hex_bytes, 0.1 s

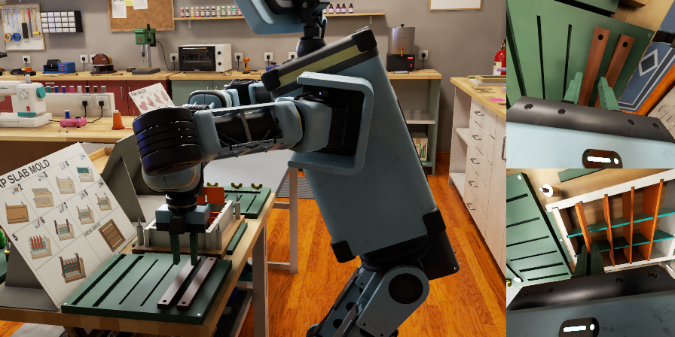R -162 457 1456, 0 100 0, -19 0 -98, 3. L -164 514 1129, 0 100 0, 98 0 -19, 30. Base. Camera 555, -1 26 97, 100 2 0

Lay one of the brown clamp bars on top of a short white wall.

8057FF82280080080CFFF800800800800800800BA4800800800
